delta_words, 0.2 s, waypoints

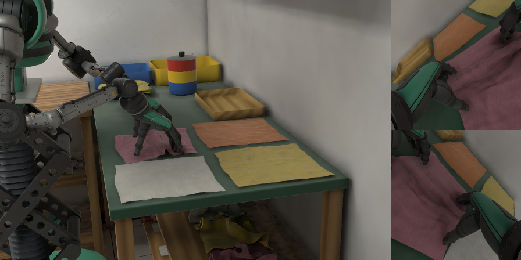R -133 514 1403, -8 100 1, 88 7 46, 96, tips 15 -12 123, 21 106 124, 4 104 126, -13 106 122, -28 103 103. L -162 519 1588, 2 100 -4, -98 1 -20, 90, tips 15 5 125, 21 -96 126, 5 -103 125, -12 -94 121, -28 -95 107. Base. Camera 533, -1 31 95, 100 4 0

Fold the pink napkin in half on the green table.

R right 5 down 5 away 1 tipnear 1 tipleft 2t500500500i500500500m499496501r500500500l499501500 L down 3 away 1 tipaway 0 close 1t500501500i500501500m499502500r500500500l500499500 B500500500
